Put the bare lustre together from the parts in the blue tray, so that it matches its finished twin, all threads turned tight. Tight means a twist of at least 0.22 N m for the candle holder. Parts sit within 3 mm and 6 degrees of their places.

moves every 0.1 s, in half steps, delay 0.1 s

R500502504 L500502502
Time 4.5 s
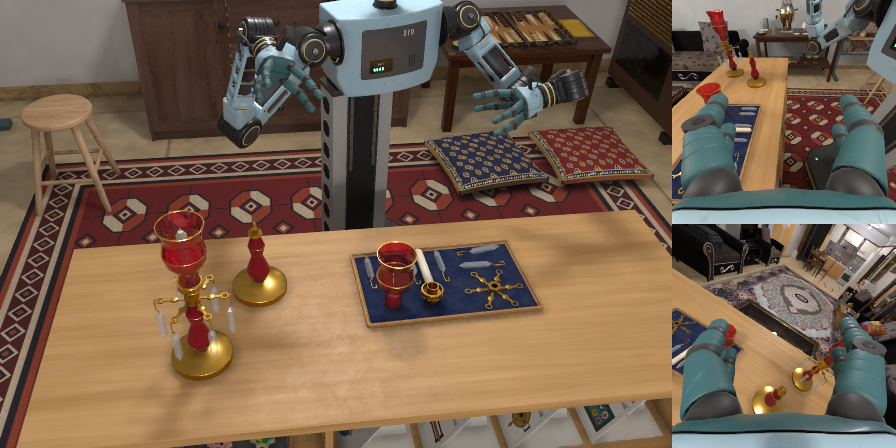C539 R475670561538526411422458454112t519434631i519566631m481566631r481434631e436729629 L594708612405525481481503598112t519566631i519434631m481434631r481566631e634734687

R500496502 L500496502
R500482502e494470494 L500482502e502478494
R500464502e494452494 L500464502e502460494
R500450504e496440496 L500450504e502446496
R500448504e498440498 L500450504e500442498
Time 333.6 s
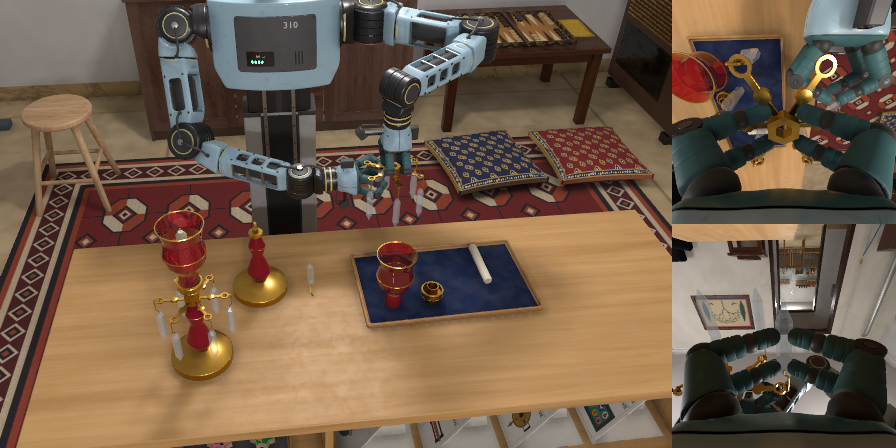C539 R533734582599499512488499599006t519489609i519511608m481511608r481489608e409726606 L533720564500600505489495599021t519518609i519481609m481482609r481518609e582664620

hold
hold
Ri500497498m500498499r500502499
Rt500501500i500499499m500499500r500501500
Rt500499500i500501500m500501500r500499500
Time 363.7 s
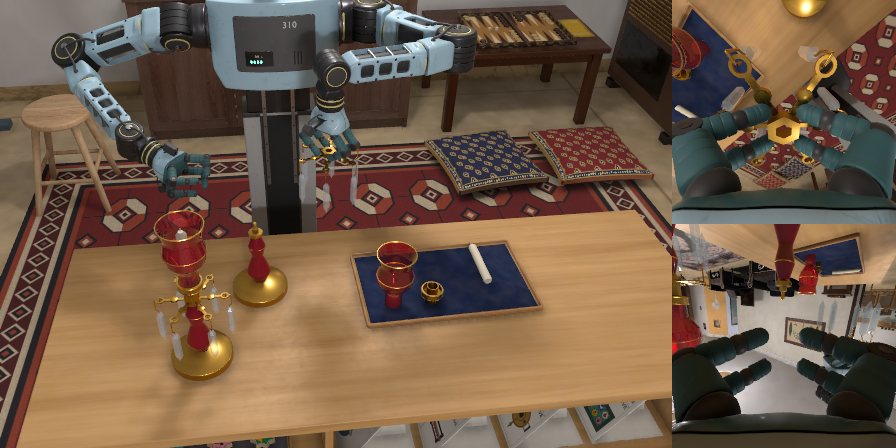C539 R425722553584526452548508587025t519479609i519521609m481521609r481479609e337684638 L493711566497600503419496559021t519518609i519481609m481482609r481518609e564660596

R484498495 L388484432498522502500i501513492m501512492r501488492
R494500498498504500500 L393490424498522502500i501513492m501512492r501488492
L399500420498522502500i501513492m501512492r501488492
L407512419498520502500i501513492m501512492r501488492
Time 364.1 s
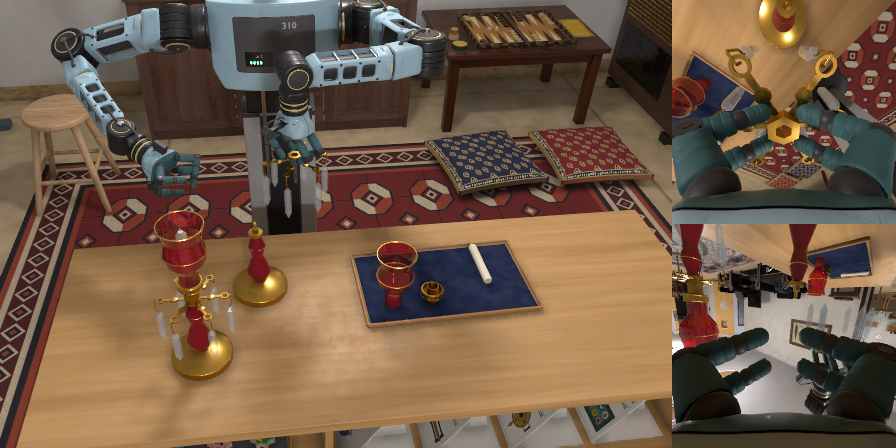C539 R420721551581527448551509585025t519479609i519521609m481521609r481479609e336683641 L475708555497600504427495568021t519518609i519481609m481482609r481518609e545658586

R502502502500500500500 L421526425498520502500i501513492m501512492r501488492
L436540434496518502500i501513492m501512492r501488492
L456550450496516502500i501513492m501512492r501488492
L477556467i501513492m501512492r501488492
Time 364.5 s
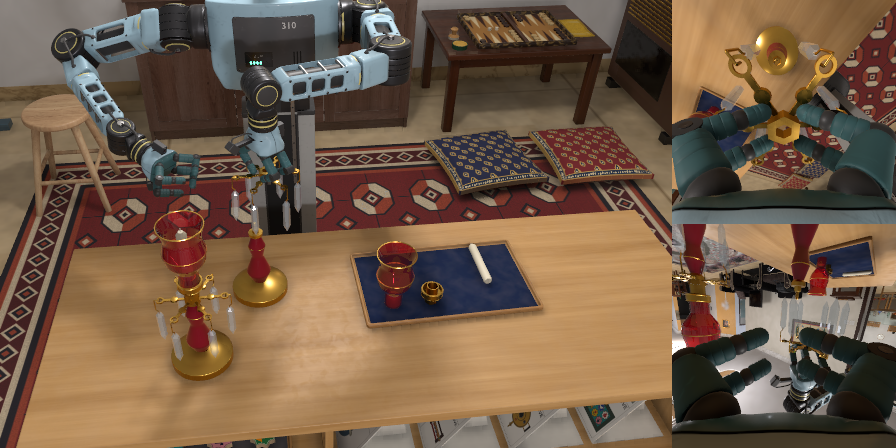C539 R420721551581527448552509585025t519479609i519521609m481521609r481479609e337683641 L460711543498600505435495576021t519518609i519481609m481482609r481518609e527660581

L491556484496506502500i501513492m501512492r501488492
L500548494i501513492m501512492r501488492
L504536498498502502500i501513492m501512492r501488492
L504520500i501513492m501512492r501488492
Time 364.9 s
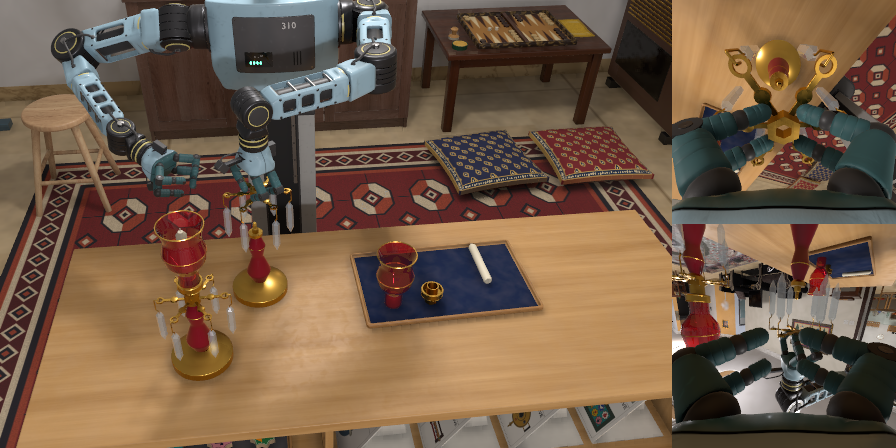C539 R420721551581527448552509585025t519479609i519521609m481521609r481479609e336683641 L457720539497600504439495579021t519518609i519481609m481482609r481518609e521664580

Li501513492m501512492r501488492
Li501513492m501512492r501488492
Li501513492m501512492r501488492
Li501513492m501512492r501488492
